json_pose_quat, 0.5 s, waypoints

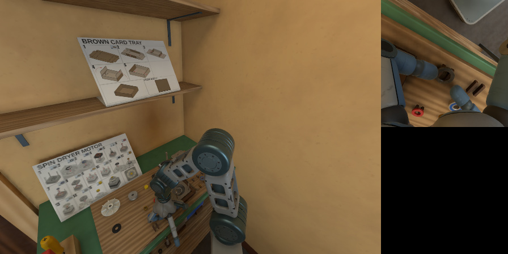R 393 99 22, 0 0 -100, -10 99 0, 32, tips 0 -26 127, 124 0 138, 0 25 128, -124 0 138. Base. Camera 24 129 732, 80 -33 -50, -38 -93 0
{"arm": {"position": [0.393, 0.099, 0.022], "rotation": [0.000, -0.052, 0.999, -0.001], "gripper": 0.032, "thumb": [0.000, -0.026, 0.127], "index": [0.124, 0.000, 0.138], "middle": [0.000, 0.025, 0.128], "ring": [-0.124, 0.000, 0.138]}, "base": [0.000, 0.000, 0.000]}

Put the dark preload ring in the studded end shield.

{"arm": {"position": [0.393, 0.099, 0.014], "rotation": [0.001, -0.051, 0.999, 0.000], "gripper": 0.028, "thumb": [0.000, -0.023, 0.127], "middle": [0.000, 0.021, 0.128], "ring": [-0.124, 0.000, 0.137]}}
